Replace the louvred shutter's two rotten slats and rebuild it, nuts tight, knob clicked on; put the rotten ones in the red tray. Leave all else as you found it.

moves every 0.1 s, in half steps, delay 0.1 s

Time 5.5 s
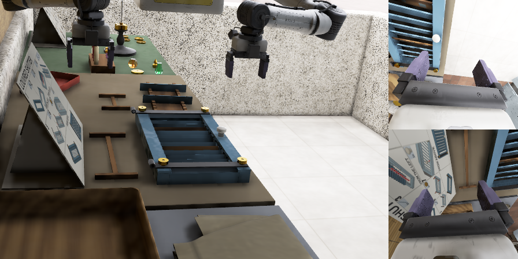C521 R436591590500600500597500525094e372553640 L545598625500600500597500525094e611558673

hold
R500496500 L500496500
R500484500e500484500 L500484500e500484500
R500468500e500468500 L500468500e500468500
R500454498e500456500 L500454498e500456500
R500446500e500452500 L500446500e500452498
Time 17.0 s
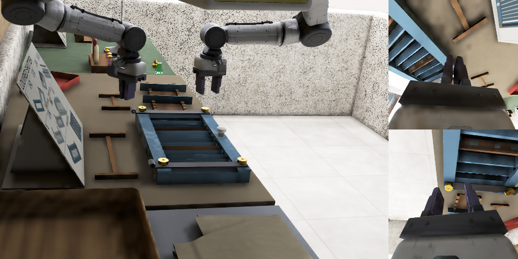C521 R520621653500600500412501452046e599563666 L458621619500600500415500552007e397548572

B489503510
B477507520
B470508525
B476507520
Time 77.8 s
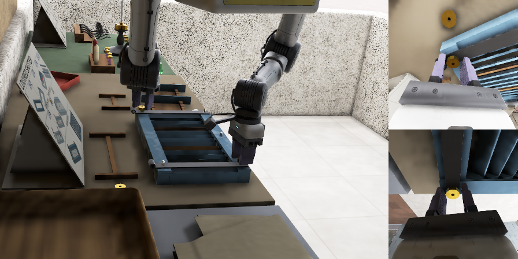C521 R543640565500600500470500595034e575581639 L468639653500600500589500454033e470584571

R500500500500618500500 L498500500500618500500
R500500500500618500500 L500500500500618498500
R500500500502618500500 L500500502500618498500e448484509
R500500500502618500500 L500500500500620500500
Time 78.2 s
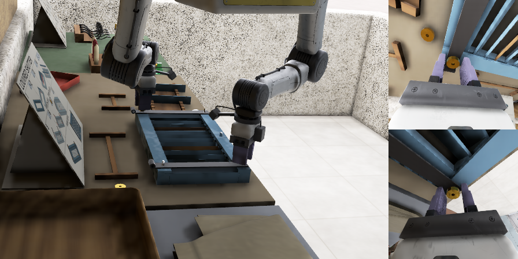C521 R543640565501600499551500586034e593584629 L468639653500600500525500403033e460582572

R500500500502618500500 L498500500500618500500
R500500500500618502500 L500500500500618500500
R500500500500620500500 L500500500500620500500
R500500500502620500500 L500500500500620500500e458474517
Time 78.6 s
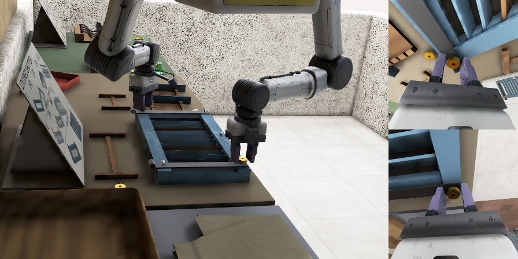C521 R543640565500600499598500519034e607585616 L468639652500600500444500417033e450578574

R500500500502618500500 L500500502500618500500
R500500498500618500500 L498500502500618500500
R500500500500618500500 L500500500498618500500
R498500500500618500500 L500498500500620500500
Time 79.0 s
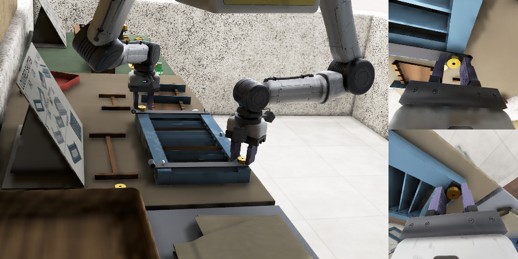C521 R543640565500600499579500439034e617583600 L468639653500600501401500487033e443573577

R498500500502618500500 L500500500500618500500
R500500500502618500500 L500500500500618500500
R500500498500618500500 L498500500500618500500e474470522
R500500500500618500500 L500500500500618500500
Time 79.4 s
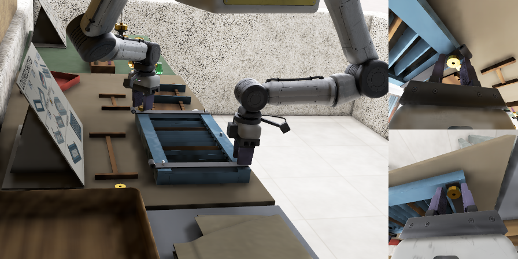C521 R543640565500600500496500400034e623578576 L468639653500600500432500573033e436567582

R498500500500618500500 L500498500500618500500
R500500500500618500500 L502500500500620500500
R500500498502618500500e482462397 L500500500500620500500
R500498500502618498500 L500500500500618500500
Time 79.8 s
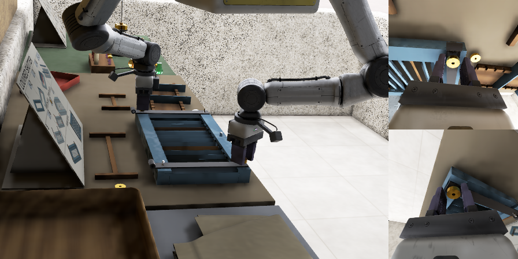C521 R543640565500600499422499437034e621572555 L468639653500600500510500600033e433561586

R500498500500618498500 L498500500500618500500
R500500500500610500488 L500500500500612500488
R500500500502572500500e470472442 L500498502500574500500
R500500500502528500500
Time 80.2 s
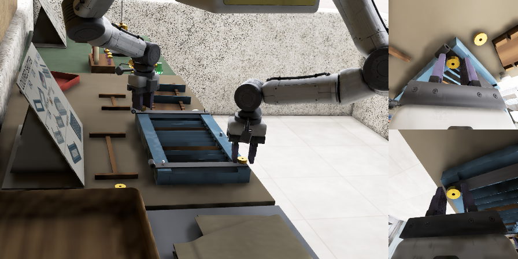C521 R543640565500600499400500504034e615565539 L468639652500600500573500568033e431558588

hold
L502500500
hold
hold
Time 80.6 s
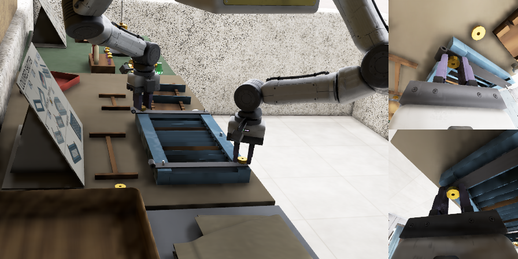C521 R543640565500600500401500516025e614563536 L468639652500600500581500558025e431557589

hold
R500500500500454500500 L502500500500454500500
R500500500500406500500 L502500500500406500500e506514489
R500500500500382500500 L502500502500382500500
R500500500500380500500 L502500502500380500500
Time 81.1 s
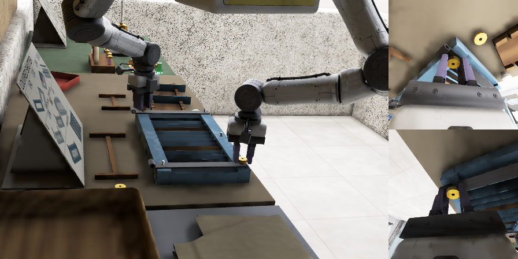C521 R543640565500600500401500485025e617567544 L468639652500600500559500580025e431559588

R500500500500378500500e524544612 L502500502500380500500
R502500502500380500500 L502500502500380500500
R502500502500382500500 L502500502502380500500
R502500502500382500500 L502500502502380500500
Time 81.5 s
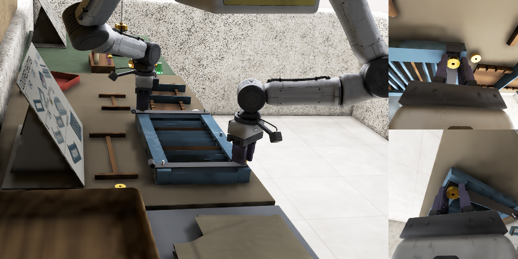C521 R543640565500600500446500416025e623576566 L468639652500600499479501598025e434564584

R502500502500382500500 L502500502502382498500
R502500502500382500500 L502500502500382498500e519522483
R502500502500382500500 L502500502500380498500
R502498502500382500500 L502500502500380500500
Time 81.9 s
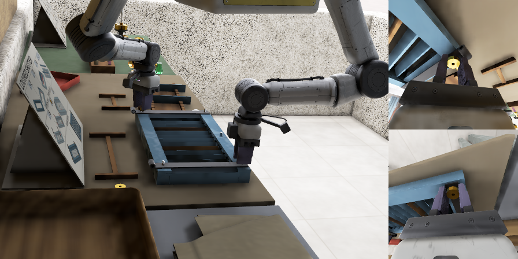C521 R543640565500600500527500404025e621581585 L468639652500600500413500550025e438569580

R502500502500382500500 L502500502500380500500
R500500502500380500500e457514588 L500500502500382500500
R500500502500380500500 L500500502502382498500
R500498502500382500500 L500500502502380500500
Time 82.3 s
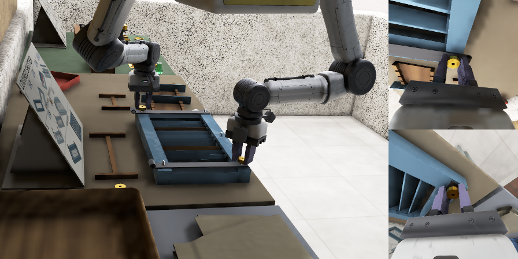C521 R543640565500600500590500456025e615584603 L468639652500600499405500468025e444574577

R500498502500382500500 L500500502500380500500e535520486
R500498502500382500500 L500500502500380498500
R498498502500382500500 L500500502500382500500
R498498502500382502500 L500500502500382500500
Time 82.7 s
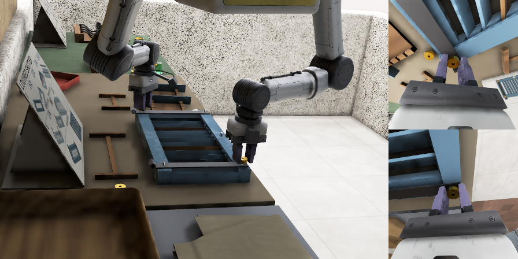C521 R543640565500600500592500538025e604585619 L468639652500600500462500407025e452579574

R498498502500380502500 L500500502502382500500e545514490
R498498502500382500500 L500500502502382500500
R498498500500382500500 L500500502500382500500
R496498499500382502500 L500500500500382500500
